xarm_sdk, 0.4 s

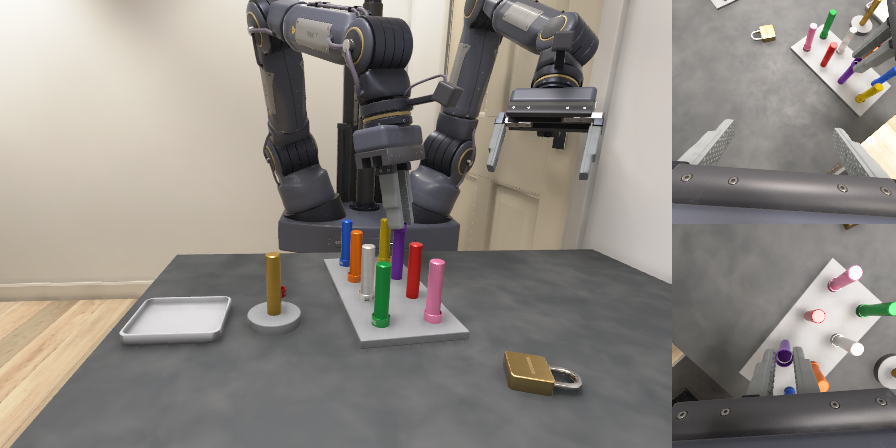R 569 -6 97, 12 17 -98, 81 -58 0, 19. L 519 195 166, 47 -33 -82, -58 -82 0, 110. Camera 1083 -102 226, -97 2 -26, 1 100 2
right.set_servo_cartesian([568.6, -5.7, 97.3, 179.9, -12.2, 54.4])
right.set_gripper_position(150)
left.set_servo_cartesian([518.9, 194.6, 166.1, 180.0, -35.3, -35.3])
left.set_gripper_position(848)

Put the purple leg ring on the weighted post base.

right.set_servo_cartesian([568.5, -5.9, 90.3, 179.9, -12.2, 54.4])
right.set_gripper_position(104)
